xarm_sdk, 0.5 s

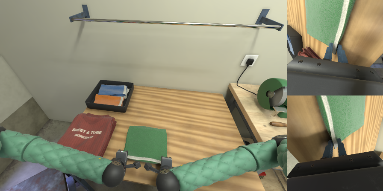R 426 -108 808, 63 -9 -77, 76 -11 64, 16. L 457 99 808, 64 -10 -77, -76 11 -64, 16. Base. Head 0 41. Camera 144 0 1532, 75 0 -66, 0 -100 0
right.set_servo_cartesian([426.3, -108.1, 807.8, 140.2, 0.1, 81.8])
right.set_gripper_position(126)
left.set_servo_cartesian([457.5, 98.9, 807.9, -140.0, -0.1, -98.4])
left.set_gripper_position(126)
base.move(0.0, 0.0, 0.0)
head.move(0.1, 41.0)

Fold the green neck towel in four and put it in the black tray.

right.set_servo_cartesian([409.6, -105.4, 817.8, 142.2, 0.2, 81.9])
right.set_gripper_position(218)
left.set_servo_cartesian([440.6, 101.6, 818.4, -142.0, 0.0, -98.4])
left.set_gripper_position(217)
head.move(0.3, 41.1)
